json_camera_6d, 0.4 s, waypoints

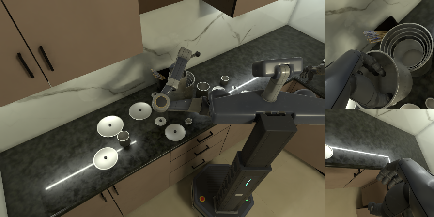R 920 -185 1413, 2 65 76, 2 -76 65, 48, tips 15 15 124, 21 79 125, 4 79 125, -13 80 122, -27 81 109. L 107 -203 1407, 10 77 63, 42 54 -73, 42, tips 18 -16 126, 23 -65 125, 4 -80 130, -10 -40 66, -21 -39 59. Base. Camera 1321, -2 -64 -77
{"right": {"position": [0.920, -0.185, 1.413], "rotation": [-1.000, -0.004, 0.027, 0.021, -0.763, 0.646], "gripper": 0.048, "thumb": [0.015, 0.015, 0.124], "index": [0.021, 0.079, 0.125], "middle": [0.004, 0.079, 0.125], "ring": [-0.013, 0.080, 0.122], "little": [-0.027, 0.081, 0.109]}, "left": {"position": [0.107, -0.203, 1.407], "rotation": [0.901, -0.341, 0.268, 0.421, 0.540, -0.729], "gripper": 0.042, "thumb": [0.018, -0.016, 0.126], "index": [0.023, -0.065, 0.125], "middle": [0.004, -0.080, 0.130], "ring": [-0.010, -0.040, 0.066], "little": [-0.021, -0.039, 0.059]}, "base": [0.000, 0.000, 0.000]}

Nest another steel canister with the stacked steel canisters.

{"right": {"position": [0.918, -0.185, 1.412], "rotation": [-1.000, -0.005, 0.025, 0.020, -0.761, 0.648], "gripper": 0.048, "thumb": [0.015, 0.015, 0.124], "index": [0.021, 0.079, 0.125], "middle": [0.004, 0.078, 0.125], "ring": [-0.013, 0.080, 0.122], "little": [-0.027, 0.081, 0.109]}, "left": {"position": [0.106, -0.203, 1.407], "rotation": [0.901, -0.343, 0.267, 0.422, 0.540, -0.728], "gripper": 0.071, "thumb": [0.021, 0.006, 0.123], "index": [0.024, -0.066, 0.126], "middle": [0.003, -0.094, 0.129], "ring": [-0.010, -0.040, 0.066], "little": [-0.021, -0.039, 0.059]}, "base": [0.021, -0.043, -0.045]}
